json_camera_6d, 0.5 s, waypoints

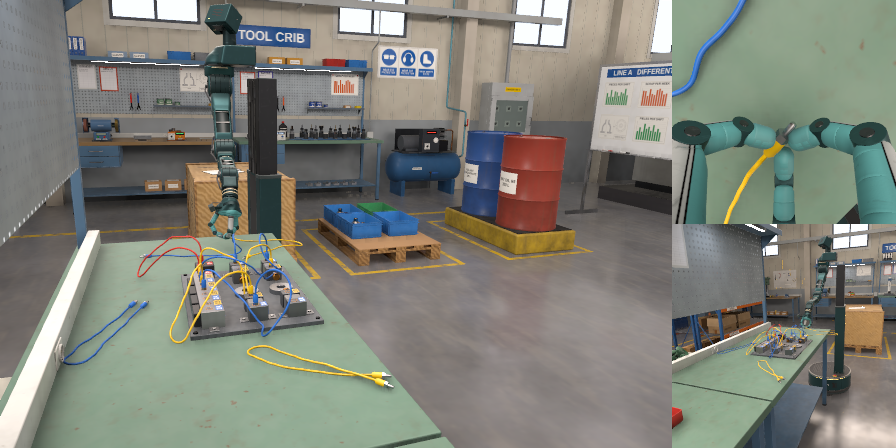R -425 55 1936, -20 97 15, -46 -23 86, 11, tips 0 -17 135, 11 7 135, -10 6 135. Base. Camera 1414, 2 -97 -24
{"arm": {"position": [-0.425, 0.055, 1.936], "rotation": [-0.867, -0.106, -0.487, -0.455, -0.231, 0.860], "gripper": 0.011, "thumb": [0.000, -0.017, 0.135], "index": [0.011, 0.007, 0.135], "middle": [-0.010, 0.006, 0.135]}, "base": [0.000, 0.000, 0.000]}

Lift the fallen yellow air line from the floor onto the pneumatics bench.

{"arm": {"position": [-0.438, 0.079, 1.936], "rotation": [-0.893, -0.055, -0.446, -0.424, -0.226, 0.877], "gripper": 0.000, "thumb": [0.000, -0.006, 0.128], "index": [0.005, -0.002, 0.128], "middle": [-0.009, -0.003, 0.131]}, "base": [0.000, 0.000, 0.000]}
